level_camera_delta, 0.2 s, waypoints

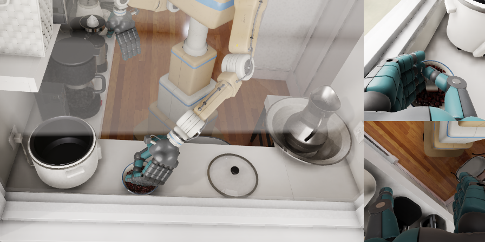R -181 1123 1434, 0 100 0, 69 0 -72, 156, tips 0 -96 181, 43 93 184, 14 93 184, -14 93 184, -43 93 184. L -29 1063 627, -61 67 -42, -48 12 87, 0, tips 0 12 177, 43 -8 183, 14 -8 183, -14 -8 183, -43 -8 183. Camera 1166, 9 76 64, 99 -12 0

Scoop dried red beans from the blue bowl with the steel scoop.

R500500500500500500500 L503503503484499488500t500483492i500509496m500509496r500509496l500509496
